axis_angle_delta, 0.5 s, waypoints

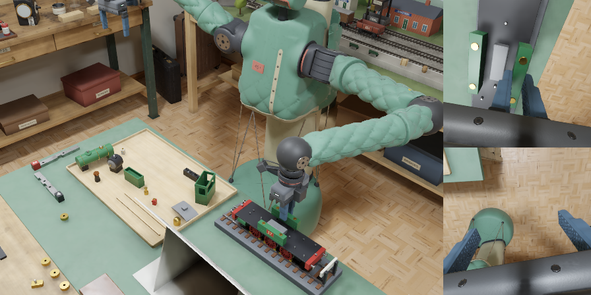R 559 -449 330, 0 0 -100, 0 -100 0, 110. L 829 505 127, 0 0 -100, -99 12 0, 15. Base. Camera 1679 924 1047, -64 -49 -60, -61 79 1

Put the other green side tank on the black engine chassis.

right position: 0.0 0.0 0.0
left position: 0.0 0.0 -1.3; rotation: -0.82 -0.57 0.06 0.1; gripper: 0.0
base: 0.0 -0.1 0.0
